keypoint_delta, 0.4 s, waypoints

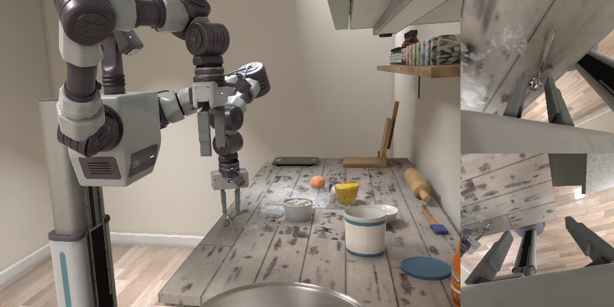R -44 158 964, 0 100 0, -25 0 -97, 104. L -20 437 1339, -1 100 7, -99 0 -14, 30. Camera 470, -1 18 98, 100 5 0

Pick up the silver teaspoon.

R500500499500501500500501500 L507515432506499500494499499
